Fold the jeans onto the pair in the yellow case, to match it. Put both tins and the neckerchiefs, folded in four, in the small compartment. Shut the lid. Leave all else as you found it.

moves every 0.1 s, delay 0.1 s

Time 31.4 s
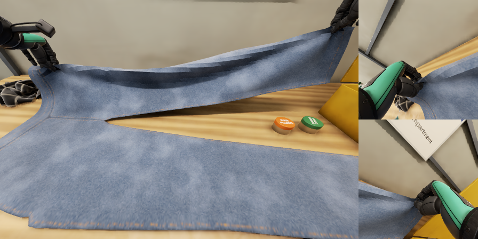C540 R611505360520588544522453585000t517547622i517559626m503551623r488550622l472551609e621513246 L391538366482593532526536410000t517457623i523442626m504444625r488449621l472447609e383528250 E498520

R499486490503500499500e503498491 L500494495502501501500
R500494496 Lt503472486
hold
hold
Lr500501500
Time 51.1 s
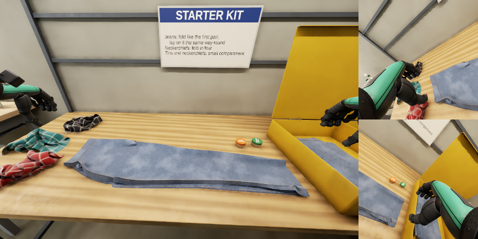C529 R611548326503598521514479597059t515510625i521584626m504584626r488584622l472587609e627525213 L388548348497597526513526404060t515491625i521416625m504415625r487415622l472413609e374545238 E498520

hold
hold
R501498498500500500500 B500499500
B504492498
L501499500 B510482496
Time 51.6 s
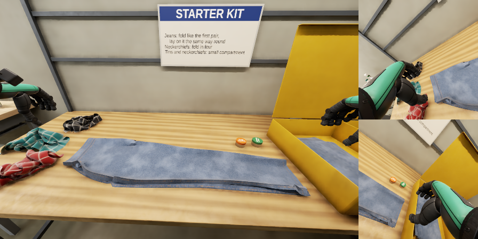C529 R611547326503598521514479597059t515510625i521584626m504584626r488584622l472587609e628525213 L389548348497596526513526404060t515491625i521416625m504415625r487415622l472413609e376545239 E498520

B517470494
B522460492
B526453491
B529448490
B531445489
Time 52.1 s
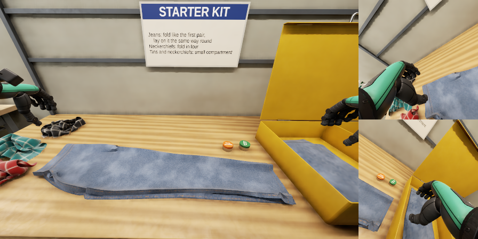C529 R611548325503598521514479597059t515510625i521584626m504584626r488584622l472587609e627525212 L389548348497597526513526404060t515491625i521416625m504415625r487415622l472413609e374545238 E498520

B530446489
B529449490
B526454491
B521462492
B515472494
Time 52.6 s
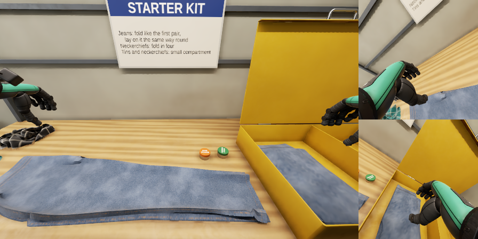C529 R611548325503598520514480597059t515510625i521584626m504584626r488584622l472587609e626525211 L389548348496597526512526404060t515491625i521416625m504415625r487415622l472413609e373545237 E498520

B510483497
hold
hold
hold
hold
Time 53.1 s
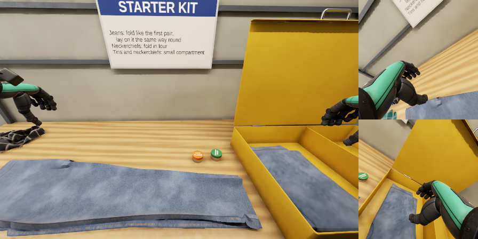C529 R611547325503598521514479597059t515510625i521584626m504584626r488584622l472587609e627525212 L389548348497597526513526404060t515491625i521416625m504415625r487415622l472413609e375545238 E498520

hold
hold
hold
hold
E500505
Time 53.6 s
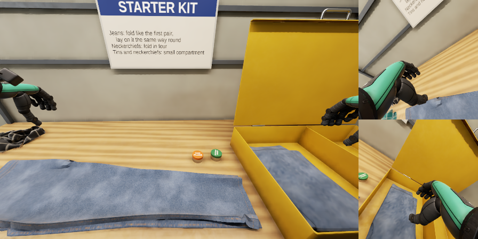C529 R611548325503598521514479597059t515510625i521584626m504584626r488584622l472587609e627525212 L389548348497597526513526404060t515491625i521416625m504415625r487415622l472413609e375545238 E498520

E502526
E505554
E507576
E507579
E505559
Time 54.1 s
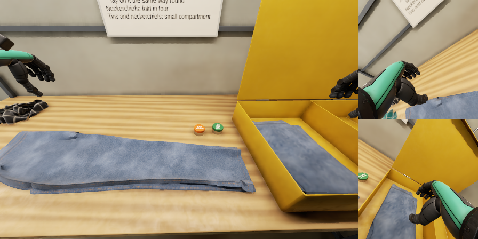C544 R613542325504598520516479596059t515510625i521584626m504584626r488584622l472587609e626519211 L392542353497597526510526404060t515491625i521416625m504415625r487415622l472413609e375539243 E499535

hold
hold
hold
hold
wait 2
L521502495499506500500i500499500r500499500l500499500
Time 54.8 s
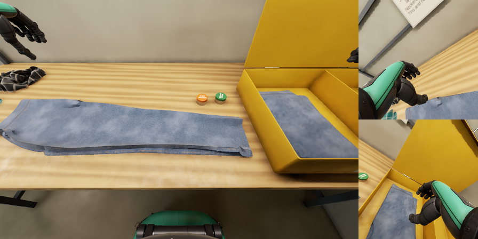C551 R614540325504598520517479596059t515510625i521584626m504584626r488584622l472587609e626517211 L393539355497597526509526404060t515491625i521416625m504415625r487415622l472413609e375537246 E500542

L542504490498513501500t500501500m500499500
L550506489498515501500i500499500
L550506489498515501500i500498500r500499500l500499500
L549507489497516501500
L548508489497516501500t500501500m500499500r500499500
